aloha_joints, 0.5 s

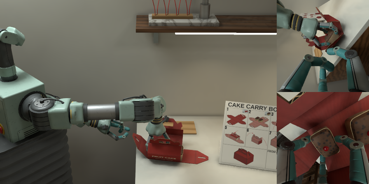R joints 93 44 -120 83 -105 74 -51, 545 -330 42, 1 0 -100, -39 -92 0, 68, tips 0 -42 147, 37 22 147, -36 20 147. L joints 45 6 -83 108 7 -68 133, 468 -213 120, 67 -67 -31, -70 -45 -55, 26, tips 0 20 140, -17 10 108, -20 -12 147. Torso joints 438. Base. Camera -477 -1259 1102, 61 63 -48, 71 -70 0
[0.785, 0.096, -1.441, 1.892, 0.131, -1.193, 2.325, 0.19, 0.000, 0.020, 0.140, -0.017, 0.010, 0.108, -0.020, -0.012, 0.147, 1.629, 0.772, -2.091, 1.448, -1.827, 1.287, -0.882, 0.48, 0.000, -0.042, 0.147, 0.037, 0.022, 0.147, -0.036, 0.020, 0.147, 0.438, 0.000, 0.000, 0.000]

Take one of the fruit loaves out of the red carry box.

[0.785, 0.096, -1.441, 1.892, 0.131, -1.193, 2.325, 0.18, 0.000, 0.021, 0.140, -0.016, 0.009, 0.108, -0.020, -0.011, 0.147, 1.619, 0.774, -2.090, 1.435, -1.826, 1.279, -0.892, 0.37, 0.000, -0.039, 0.146, 0.031, 0.018, 0.146, -0.032, 0.018, 0.146, 0.438, 0.000, 0.000, 0.000]
